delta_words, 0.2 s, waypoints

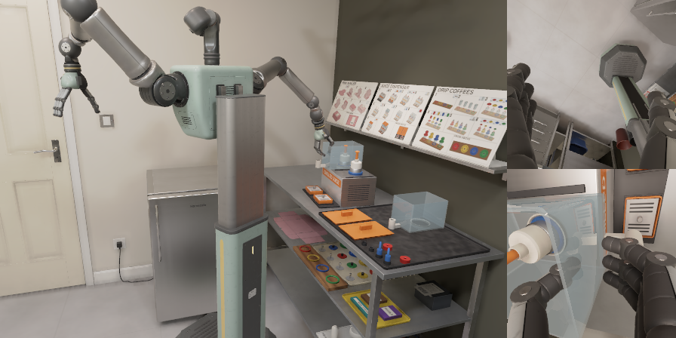R 430 464 2031, 30 95 6, -94 31 -16, 24, tips 0 -22 145, 23 20 146, 0 20 146, -23 20 146. L -685 164 1392, 0 100 0, 68 0 74, 126, tips 0 76 145, 23 -74 147, 0 -74 147, -23 -74 147. Base. Camera 728, 0 27 96, 100 -1 0

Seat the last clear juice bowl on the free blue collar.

R up 26 tipaway 0 close 1t500500500i500500500m500501500r500501500 L right 0 tipaway 0 B500500500
